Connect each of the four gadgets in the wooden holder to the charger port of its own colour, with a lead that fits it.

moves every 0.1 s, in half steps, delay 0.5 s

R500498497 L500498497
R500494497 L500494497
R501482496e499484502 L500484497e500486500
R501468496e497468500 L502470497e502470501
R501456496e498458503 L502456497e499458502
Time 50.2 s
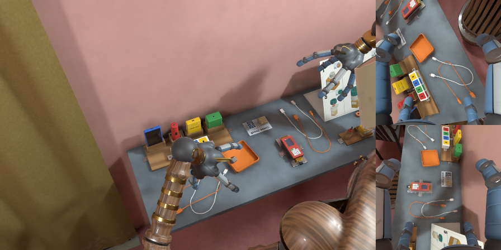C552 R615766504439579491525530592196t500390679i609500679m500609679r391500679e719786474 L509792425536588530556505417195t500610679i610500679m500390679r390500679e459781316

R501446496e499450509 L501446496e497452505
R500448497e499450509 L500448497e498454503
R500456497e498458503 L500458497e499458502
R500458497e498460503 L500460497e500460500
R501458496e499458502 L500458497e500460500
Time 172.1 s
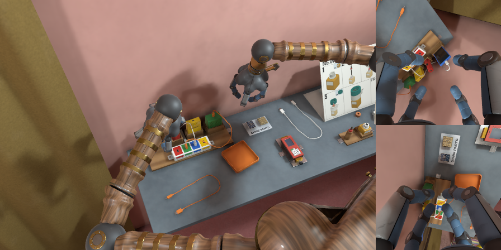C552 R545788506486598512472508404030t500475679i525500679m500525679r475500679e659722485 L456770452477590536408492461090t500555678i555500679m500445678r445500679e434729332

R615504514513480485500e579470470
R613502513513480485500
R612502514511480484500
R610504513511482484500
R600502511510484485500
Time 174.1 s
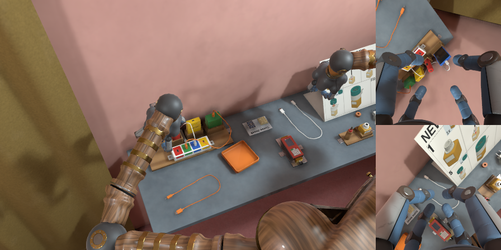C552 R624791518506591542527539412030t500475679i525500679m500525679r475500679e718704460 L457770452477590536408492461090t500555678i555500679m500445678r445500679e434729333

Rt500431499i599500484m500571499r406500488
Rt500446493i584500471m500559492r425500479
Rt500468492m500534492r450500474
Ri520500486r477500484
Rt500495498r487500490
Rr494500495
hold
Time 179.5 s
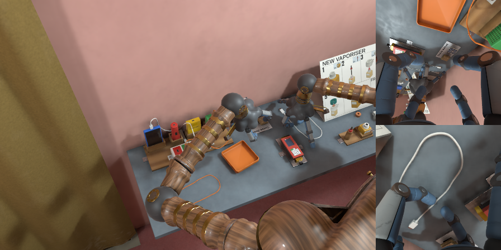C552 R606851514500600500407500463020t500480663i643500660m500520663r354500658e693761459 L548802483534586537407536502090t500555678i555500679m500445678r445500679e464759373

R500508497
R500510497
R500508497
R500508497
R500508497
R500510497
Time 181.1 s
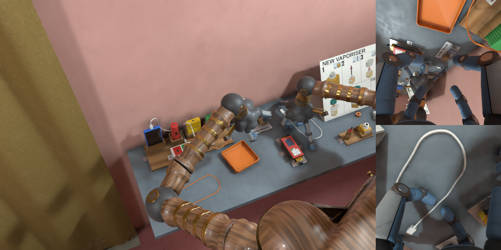C552 R606855514500600500407500463020t500480662i643500660m500520662r354500658e692762458 L547802483534586537407536502090t500555678i555500679m500445678r445500679e464759372

R500500497t500505500m500495500
Rt500505500m500495500
Rt500505500m500495500
Rt500505500m500495500
Rt500504500m500495500
R500500497t500504500m500496500
Rt500504500m500495501
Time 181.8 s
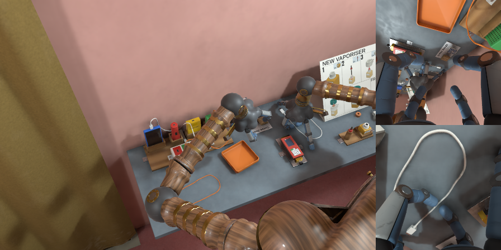C552 R606855514500600500407500463009t500486663i642500661m500515663r354500658e692762458 L547802483534586537407536502090t500555678i555500679m500445678r445500679e464759372

Rt500505500m500494502
Rt500502498m500497497
R501502498t500505495i501500499m500493494r505500504
R501502498t500508494i497500503m500490492r508500506
Ri493500505r508500506
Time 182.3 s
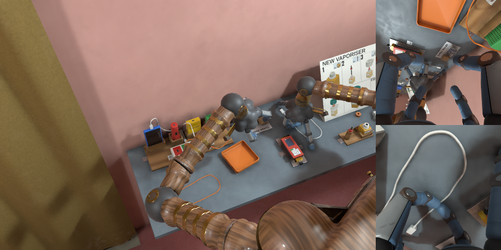C552 R606854514500600500407500463000t500492663i642500661m500509663r354500658e692762458 L547802483534586537407536502090t500555678i555500679m500445678r445500679e464759372

Ri493500506r508500506
Ri492500506m500489492r508500506
Ri492500505r508500505
Ri492500506r508500505
Ri493500505r508500505
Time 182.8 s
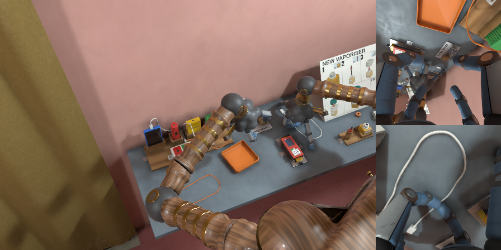C552 R606854514500600500407500463000t500493664i638500665m500508664r362500663e692762458 L547802483534586537407536502090t500555678i555500679m500445678r445500679e464759372

R503488500i492500505r508500505
R505468503i494500504r508500505
R510444507502504501500r508500505
R514424505502508501500r509500505
R515412506505520503500r509500504
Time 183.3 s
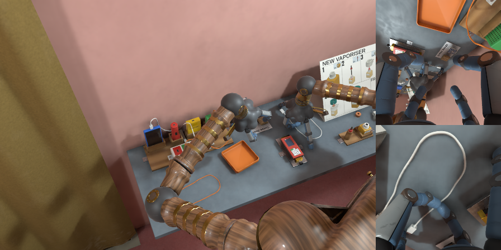C552 R606854514500600500407500463000t500493664i635500667m500508664r366500667e692762458 L547802483534586537407536502090t500555678i555500679m500445678r445500679e464759372

R516404509507534507500r508500504e531478495
R515400510508544510500r504500502e530482492
R509400508509550511500e524490490
R495390514510552514500e510490500
R482374529509554516500e494480515
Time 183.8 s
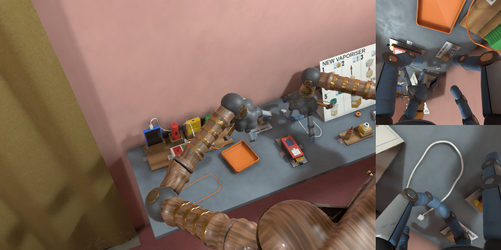C552 R609841516499600501405500467000t500493664i625500674m500508664r379500674e696758459 L547802483534586537407536502090t500555678i555500679m500445678r445500679e464759372

R485368543507554517500e487472525
R496366551507552517500e490468525
R514388554506552519500e497478515
R528422558505552521500e500494503
R530436562504550522500e499498502
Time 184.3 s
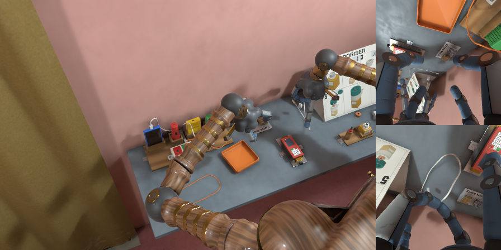C552 R610808522490599514402488517000t500493664i625500674m500508664r384500677e704753457 L547802483534586537407536502090t500555678i555500679m500445678r445500679e464759372

R521430564504544522500e492488511
R511414554505538518500e488474521
R503398538502530514500e485458529
R500384522502520511500e488446531
R498380506503510507500e491438530
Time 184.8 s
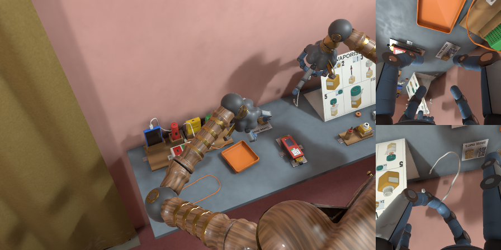C552 R613782536483595525423471557000t500493664i625500674m500508664r384500677e704748459 L547802483534586537407536502090t500555678i555500679m500445678r445500679e464759372

R495378494503500502500e489434529
R489378488503490500500e484430530
R484386481503480500500e490422525 L506502499
R478398475504474498500e504410515 L513506502
R476420464503468495500e502422511 L521508505
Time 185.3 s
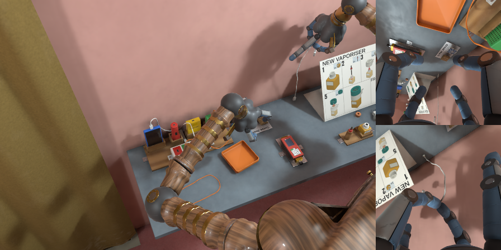C552 R615756548477592532447461575000t500493664i625500674m500508664r384500677e703739464 L547802483534586537407536502090t500555678i555500679m500445678r445500679e464759372

R476444454503464495500e494460508 L529512508
R474468450505460496500e494482505 L536516511
R471488448505458496500e511478495 L542520512
R470498445503456495500e511478495 L550522515
R470498442503456495500e499488502 L553524518
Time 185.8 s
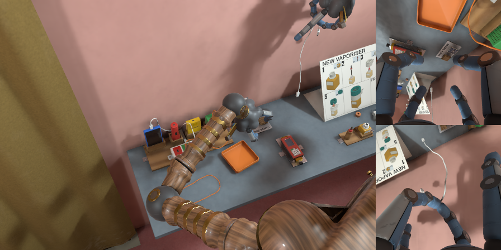C552 R611725544473591531436459565000t500493664i625500674m500508664r384500677e702718470 L549803484534586537407536502090t500555678i555500679m500445678r445500679e465760373

R470500445503458495500 L556526517
R471498451503460495500 L555524519
R475496456502466497500 L552522517
R480498462502472497500 L544522514
R486498468502476497500 L538518509
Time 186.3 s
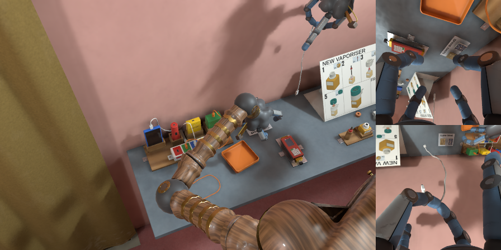C552 R602720529467592522412461529000t500493664i625500674m500508664r384500677e704708470 L563810488534587537407536502090t500555678i555500679m500445678r445500679e474762382

R487498474501482498500 L531512507e525494520
R491498482500488500500 L523508506e520492516
R494498488500494500500 L517506504
R496498492 L510504500
R498496496500498500500
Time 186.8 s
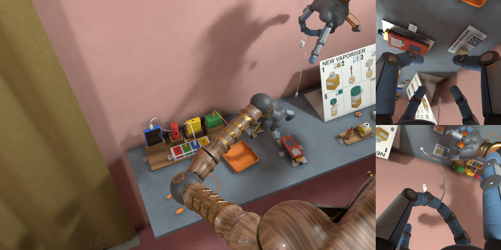C552 R596720519465592515407464501000t500493664i625500674m500508664r384500677e702709471 L575816493534587537407536502090t500555678i555500679m500445678r445500679e482764388

hold
R499498494
hold
hold
hold
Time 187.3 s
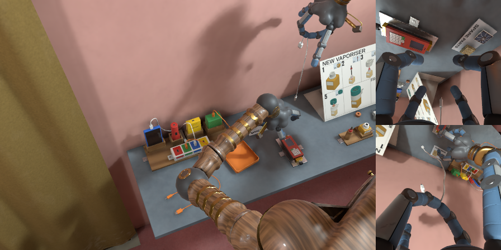C552 R595720516464593512407465493000t500493664i625500674m500508664r384500677e701710472 L581819495534587537407536502090t500555678i555500679m500445678r445500679e487763391

hold
hold
hold
hold
hold
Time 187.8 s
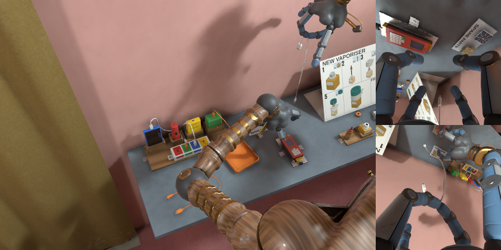C552 R595720516464593512407465493000t500493664i625500674m500508664r384500677e701710472 L581819495534586537407536502090t500555678i555500679m500445678r445500679e487764391

hold
hold
hold
hold
hold
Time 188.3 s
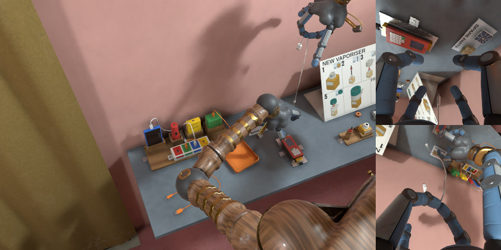C552 R595720516464593512407465493000t500493664i625500674m500508664r384500677e701710472 L581819495534586537407536502090t500555678i555500679m500445678r445500679e487764391

hold
hold
hold
hold
hold
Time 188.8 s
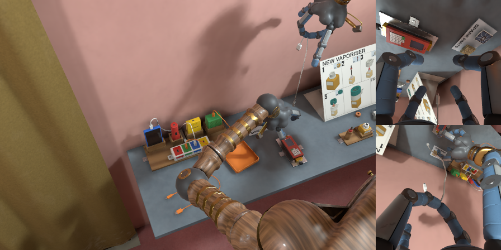C552 R595720516464593512407465493000t500493664i625500674m500508664r384500677e701710472 L581819495534586537407536502090t500555678i555500679m500445678r445500679e487764391

hold
hold
hold
hold
hold
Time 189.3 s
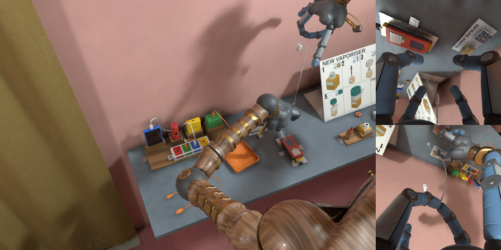C552 R595720516464593512407465493000t500493664i625500674m500508664r384500677e701710472 L581819495534586537407536502090t500555678i555500679m500445678r445500679e487764391

hold
hold
hold
hold
R498498496501492498500 L509490511500504500500t500498500i497500500m500503500r503500500
R495498497501482498500e499480502 L522482525500506500500t500492500i491500500m500508500r509500500
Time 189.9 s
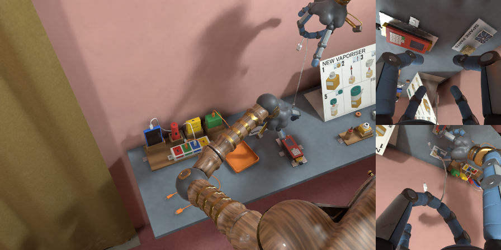C552 R595720516464593512407465493000t500493664i625500674m500508664r384500677e701710472 L581819495534586537407536502090t500555678i555500679m500445678r445500679e487764391

R495498497500470500500e503470500 L530476533500508500500t500489500i488500500m500511500r512500500
R495496497499464502500 L535472537500512500500t500489500i488500500m500511500r512500500
R493498495500468500500 L539470539502512501500t500489500i488500500m500511500r512500500
R493500495500476500500e484504509 L539474535502512501500t500489500i488500500m500511500r512500500
L531474529501508498500t500490500i495500500m500511500r505500500
L523480516501506498500t500496500i494500500m500505500r505500500
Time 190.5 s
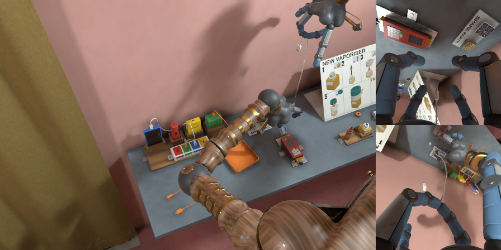C552 R594720516464593509408466484000t500493664i625500674m500508664r384500677e701708472 L584816499535587536407536505080t500549678i549500679m500450678r451500679e489761394

L513488506t500497500m500504500r504500500
R499496494 L503494500t500496498i491500497m500507497r509500497
Lt500499500i499500499m500502500r502500499
Lr499500501
Li503500501
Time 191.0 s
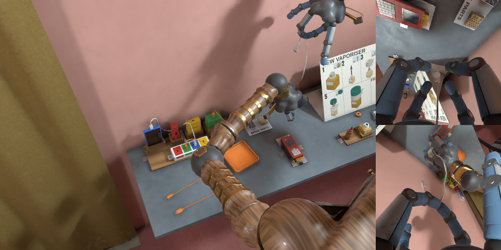C552 R593720515462593500414465464000t500493664i625500674m500508664r384500677e700706473 L595809509539587532408536515045t500532679i534500679m500467679r466500679e501752406

Lr499500501
hold
hold
Lt500497500i497500500m500503500r505500499
L501498496t500496500i496500500m500504500r506500499
